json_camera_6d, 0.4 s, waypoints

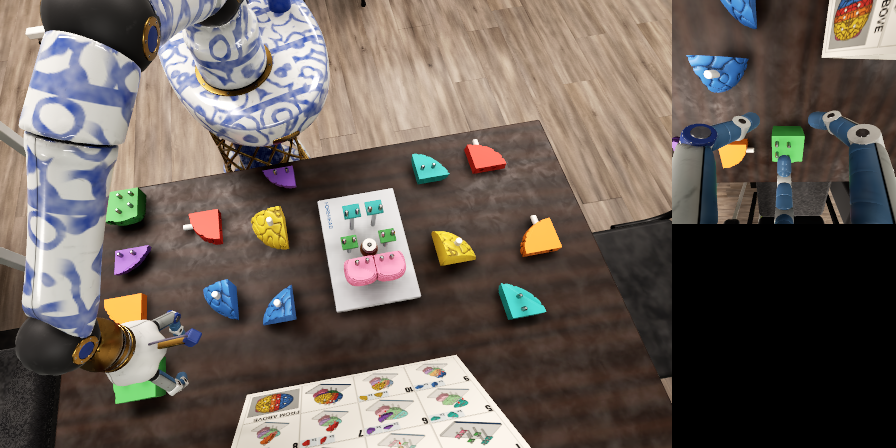R -283 224 645, 6 40 91, -32 88 -36, 64, tips 0 -40 146, 35 20 146, -35 21 147. Base. Camera 1566, -3 -38 -92
{"arm": {"position": [-0.283, 0.224, 0.645], "rotation": [0.946, 0.270, -0.181, -0.320, 0.875, -0.363], "gripper": 0.064, "thumb": [0.000, -0.040, 0.146], "index": [0.035, 0.020, 0.146], "middle": [-0.035, 0.021, 0.147]}, "base": [0.000, 0.000, 0.000]}

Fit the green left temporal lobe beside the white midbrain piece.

{"arm": {"position": [-0.282, 0.224, 0.645], "rotation": [0.946, 0.271, -0.180, -0.320, 0.875, -0.364], "gripper": 0.064, "thumb": [0.000, -0.040, 0.146], "index": [0.035, 0.020, 0.146], "middle": [-0.035, 0.020, 0.147]}, "base": [0.000, -0.022, -0.001]}
